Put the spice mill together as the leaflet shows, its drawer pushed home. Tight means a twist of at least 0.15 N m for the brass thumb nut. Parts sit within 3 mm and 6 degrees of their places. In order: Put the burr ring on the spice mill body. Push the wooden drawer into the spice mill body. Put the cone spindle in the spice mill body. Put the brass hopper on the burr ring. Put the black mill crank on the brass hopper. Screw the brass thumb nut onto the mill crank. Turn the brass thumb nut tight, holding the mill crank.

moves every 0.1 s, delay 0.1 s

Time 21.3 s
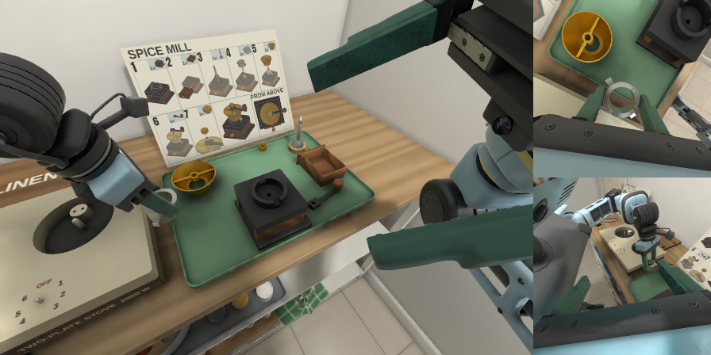C546 R509519273410543500491481598110e576566296 L454573309524594524571500429056e372533266 E498546

L462470506500494500500
L461470506500494500500
L461471506500494500500
L462471506500494501500
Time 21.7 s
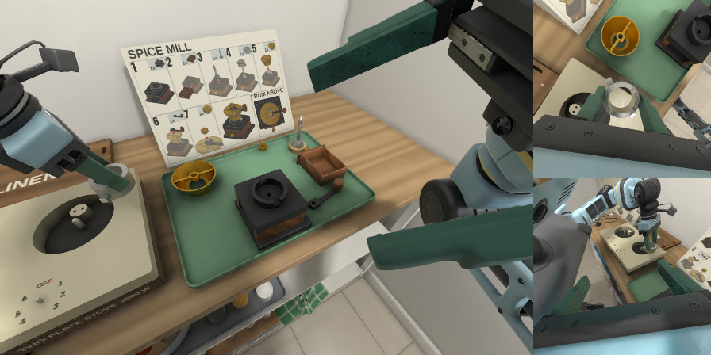C546 R509519273410543500491481598110e576566296 L437560312522594526577499436056e366531255 E498546

L465473505500495501500e494493485
L471477504500495500500
L480483503
L489490502500498500500
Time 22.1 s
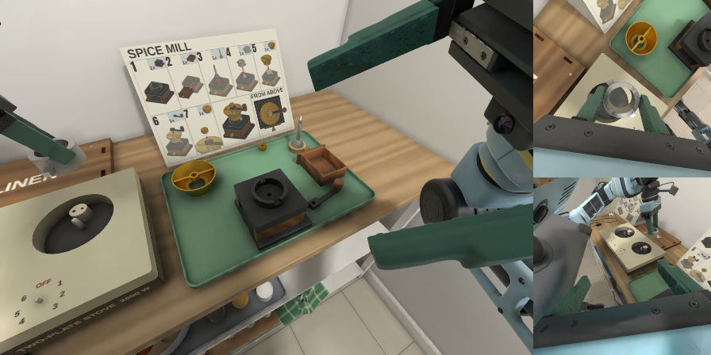C546 R509518273410543500491481598110e576566297 L423549314520594527582499442056e363528249 E498546

L495495501
L499498500
hold
hold
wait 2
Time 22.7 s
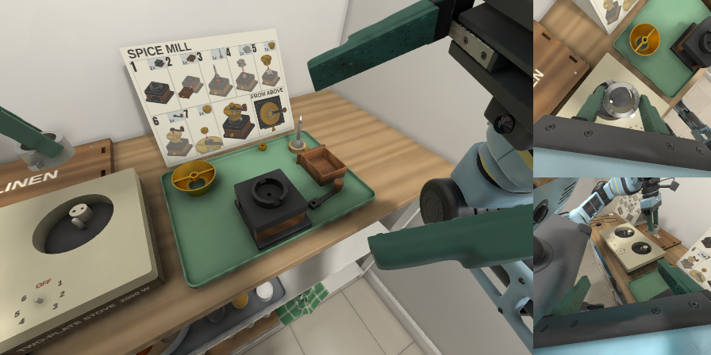C546 R509518273410543500491481598110e576566296 L421547314520594528582499443056e362528248 E498546

R500500501
R500501503499502499500
R500503505499504498500e510496499
R501504508499506497500e517492498
R502506512498508495500e520491498
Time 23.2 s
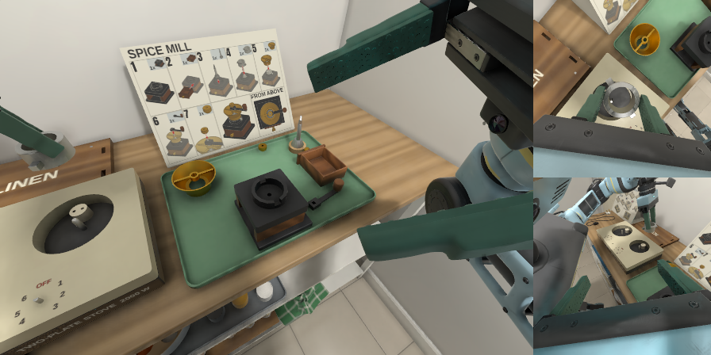C546 R509519275411545503495482598110e578565296 L421548314520594528582499443056e362528248 E498546

R503507516497510495500e523490497
R504509519497512494500e528489496
R507510523497514494500e531486493
R510511526496516494500e534485491
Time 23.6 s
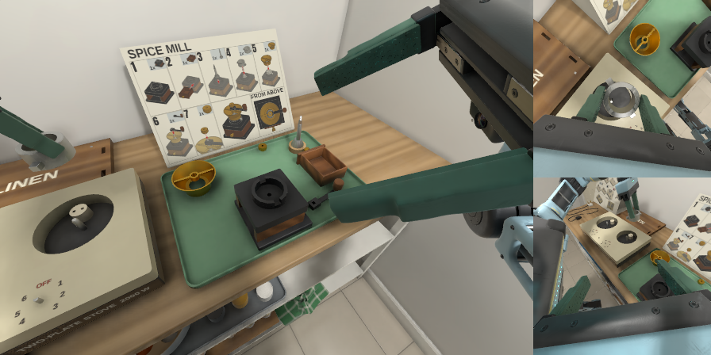C546 R510523283417553515510486599110e588561295 L421548314520594528582499443056e362528248 E498546

R514512529496517494500e536485488
R518513531496519494500e539481484
R523513533496521495500e539482481
R528513535496522496500e538483478
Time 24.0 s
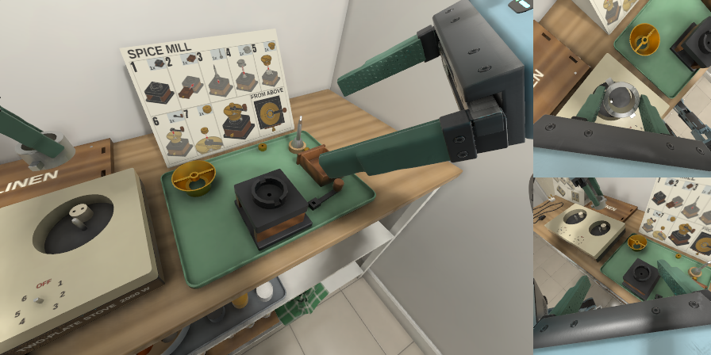C546 R517529296429562533535490593110e604554289 L421548314520594528582499443056e362528248 E498546

R534513535496523496500e537482475
R539513534496523497500e538484471
R544513532497523498500e537485467
R548512530497524499500e533486466
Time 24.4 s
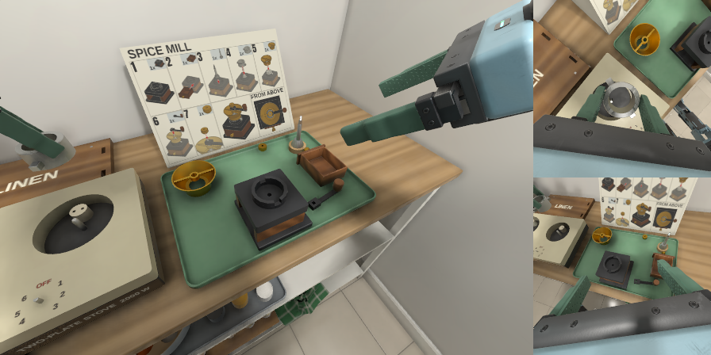C546 R533535311447568551564493576110e620547278 L421548314520594528582499443056e362528248 E498546

R550511526497523500500e528487466
R551511522498522500500e526489465
R552510519499521500500e523491465
R550509514499520501500e520495467
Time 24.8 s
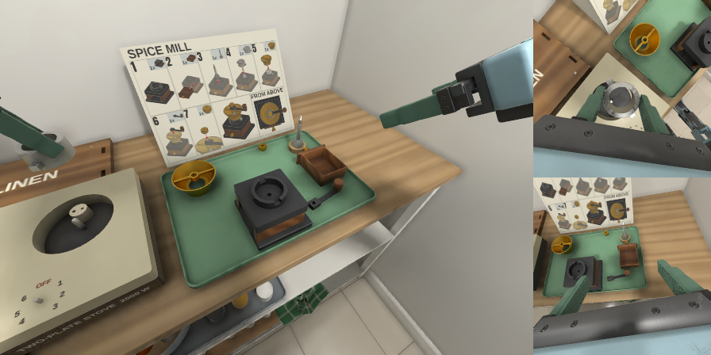C546 R555540322467570563587495550110e633541263 L421548314520594528582499443056e362528248 E498546

R547509510499518502500e516496469
R543508507499516502500e513497472
R537507505499513502500e511497476
R531507503499511501500e508499480
